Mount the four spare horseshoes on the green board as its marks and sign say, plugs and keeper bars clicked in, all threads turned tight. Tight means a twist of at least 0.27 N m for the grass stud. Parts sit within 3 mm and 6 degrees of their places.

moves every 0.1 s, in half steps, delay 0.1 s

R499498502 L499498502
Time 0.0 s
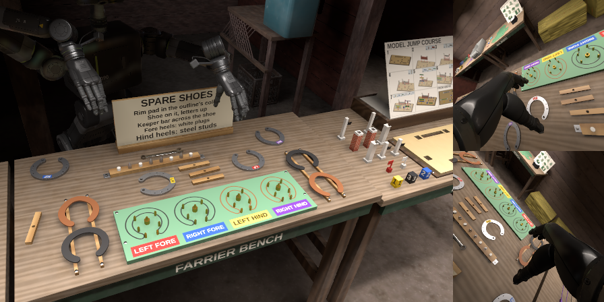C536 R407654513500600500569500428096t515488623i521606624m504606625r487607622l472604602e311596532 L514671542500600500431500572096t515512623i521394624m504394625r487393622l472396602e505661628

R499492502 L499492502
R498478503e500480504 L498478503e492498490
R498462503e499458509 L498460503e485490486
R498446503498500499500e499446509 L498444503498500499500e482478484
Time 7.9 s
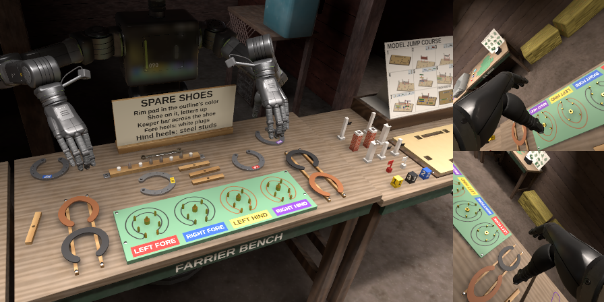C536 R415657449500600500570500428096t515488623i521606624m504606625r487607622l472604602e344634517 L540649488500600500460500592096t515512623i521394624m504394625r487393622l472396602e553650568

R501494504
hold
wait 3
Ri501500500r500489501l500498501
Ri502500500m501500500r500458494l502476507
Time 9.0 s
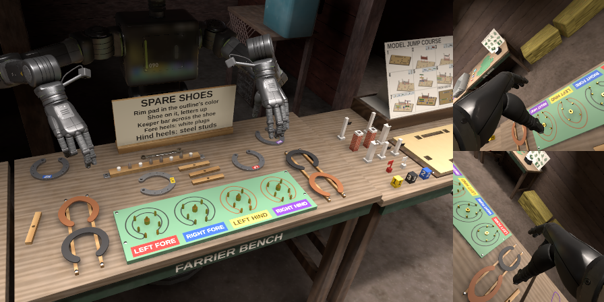C536 R415656450500600500570500428096t515488623i523605624m506606625r489542590l477549597e344634517 L540649488500600500460500592096t515512623i521394624m504394625r487393622l472396602e553650568

Rl500500486
Ri500498501r500500495l500501494
R502504502t500506501i500491501m500494500 L510498510
R498516502t500511501i500486501m500488500 L521500523500504500500
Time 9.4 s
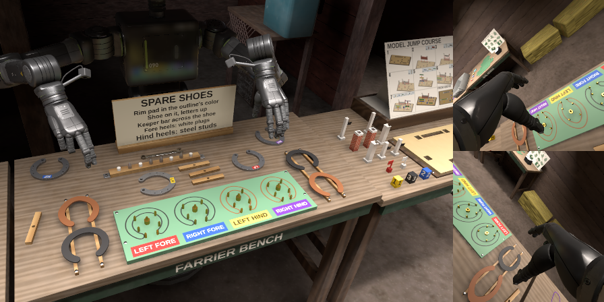C536 R415656450500600500570500428096t515488623i523605624m506606625r490540569l478538562e344634517 L540649488500600500460500592096t515512623i521394624m504394625r487393622l472396602e553650568

R494532499t500512501i501488500m500488500 L540504540500508500500
R493546496t500513500i501490500m500488500 L556508553500510500500
R491562494t500512500i500489500m500488500 L573510568500516500500
R490574492t500513500i500489500m500488500 L585510578500522500500
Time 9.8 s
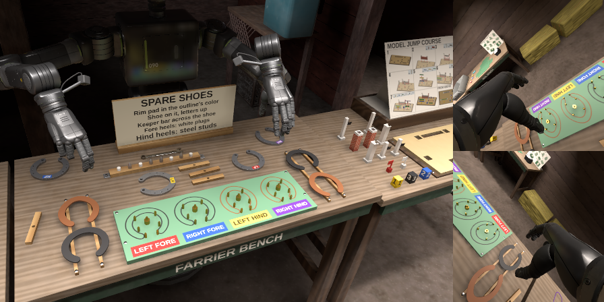C536 R414663449500600501570500428074t515502624i524589626m506592625r490540566l479539560e343635518 L547651494500600500464500593096t515512623i521394624m504394625r487393622l472396602e558652574

R486582491498502500500t500513500i500489500m500488500 L592512584500526500500
R486582491498504500500t500511500i500490500m500488500 L589512586500528502500
R486582491500510502500t500509500i500494500m500495500 L582512580500526502500
R488584491500516500500t500502500i500496500m500495500e497516505 L579512575500520500500
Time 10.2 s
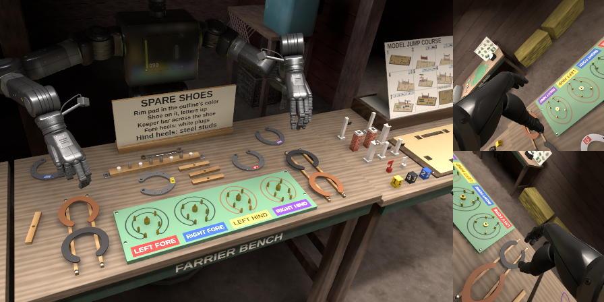C536 R411679447500600500569500427044t515517624i524575626m506577625r490540566l479539560e341640520 L564653510500600500480500598096t515512623i521394624m504394625r487393622l472396602e568656592

R488584491498520500500t500502500 L566512562502514500500
R487584493498522500500t500504499i500496499m500496499l500500499 L551510548502510500500
R489582493498524500500t501515497i499492498m500492498r500500497l501500497 L530506529
R491584494500524500500t500501500i500501500m501500500r500501500l501500500 L511504513
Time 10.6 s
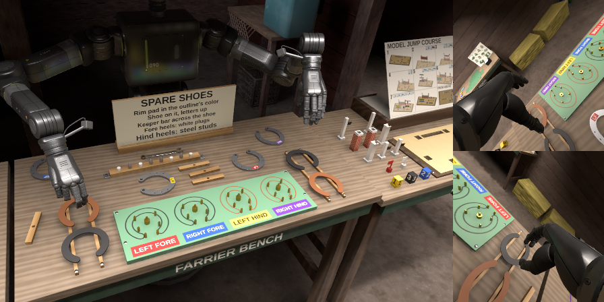C536 R409696444500600500559500419034t515522624i524570625m506571625r490540566l478539560e340644521 L578656522500600500492500600096t515512623i521394624m504394625r487393622l472396602e572657605

R493578494500522500500t500496501m500502501r500500501l500500501
R495568497500518502500 L498498502
R498552500498512502500
R498540502498508500500
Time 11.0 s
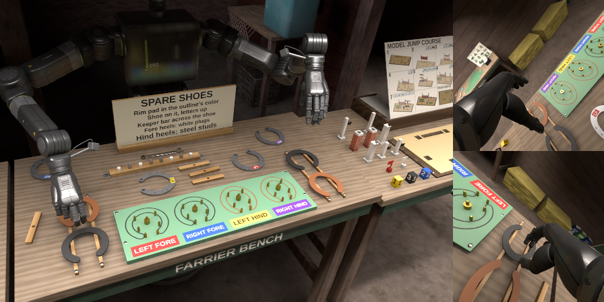C536 R407712443500600500546500411033t515523624i524571625m506571625r490540566l479539560e342649520 L579657524500600500492500600096t515512623i521394624m504394625r487393622l472396602e573657607

R500522502
R500508502500502500500
R500500502
hold
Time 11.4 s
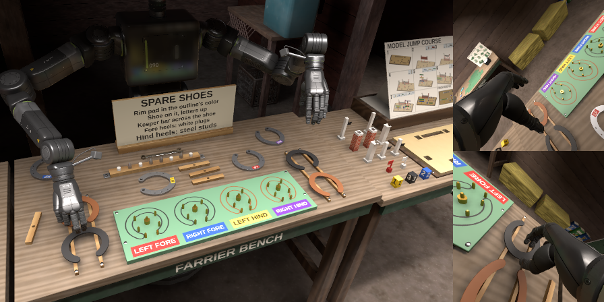C536 R407718443500600500543500410034t515523624i524571625m506571625r490540566l478539560e343652520 L579656524500600500492500600096t515512623i521394624m504394625r487393622l472396602e573657607

hold
hold
hold
L499496504
R498496502
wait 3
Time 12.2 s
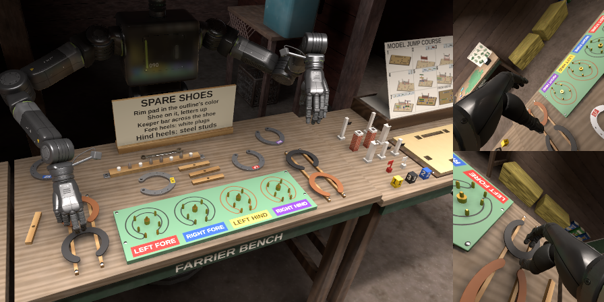C536 R407718443500600500543500410034t515523624i524571625m506571625r490540566l478539560e343651520 L579656524500600500492500600096t515512623i521394624m504394625r487393622l472396602e573657607

R500508502
R502518502
R501524504
R499526504
R499532504e507506495
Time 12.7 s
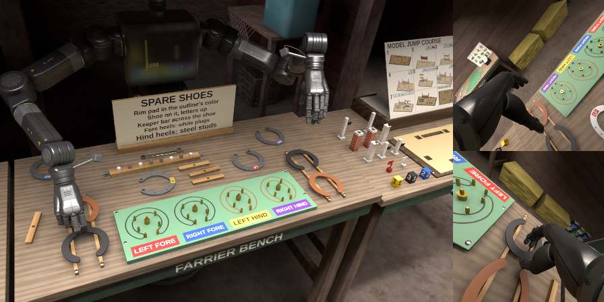C536 R407721443500600500543500410034t515523624i524571625m506571625r490540566l478539560e344653520 L579656524500600500492500600096t515512623i521394624m504394625r487393622l472396602e573657607

R500538502
R500532502
R500522502
R500510502
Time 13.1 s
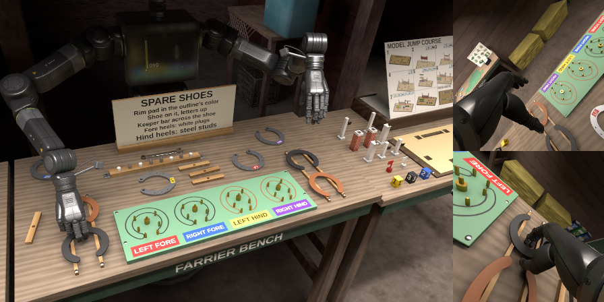C536 R407728443500600500543500410034t515523624i524571625m506571625r490540566l478539560e345655520 L579656524500600500492500600096t515512623i521394624m504394625r487393622l472396602e573657607

R499510504502500500500 L500498502
hold
hold
hold
